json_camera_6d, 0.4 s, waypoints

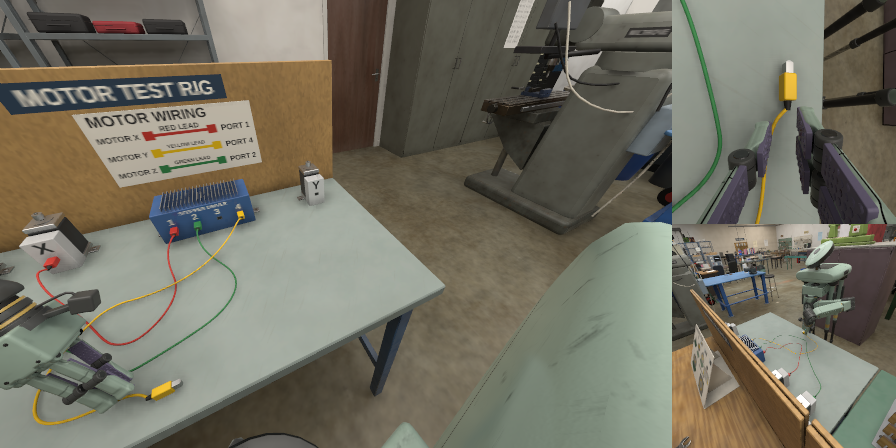R -339 245 348, 47 78 42, 43 21 -88, 21. Base. Camera 1340, 0 -78 -62
{"arm": {"position": [-0.339, 0.245, 0.348], "rotation": [0.768, -0.595, 0.237, 0.434, 0.211, -0.876], "gripper": 0.021}, "base": [0.000, 0.000, 0.000]}

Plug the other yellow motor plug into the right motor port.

{"arm": {"position": [-0.317, 0.253, 0.361], "rotation": [0.768, -0.594, 0.239, 0.435, 0.210, -0.875], "gripper": 0.021}, "base": [0.000, 0.000, 0.000]}
